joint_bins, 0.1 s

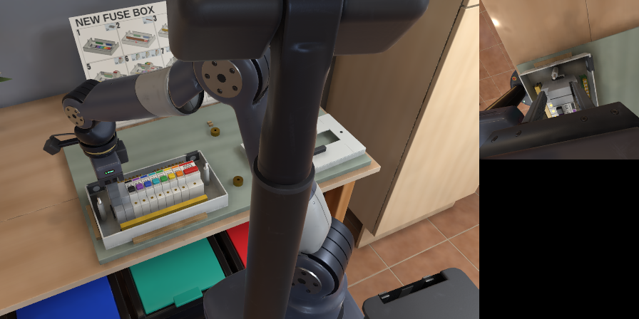R joints -42 29 87 0 64 -53, 383 297 101, -1 0 -100, 100 10 -1, 53. Torso joints 523. Camera -290 292 806, 66 -28 -70, -36 -93 3

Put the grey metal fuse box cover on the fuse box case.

136 121 134 128 130 120 122 128
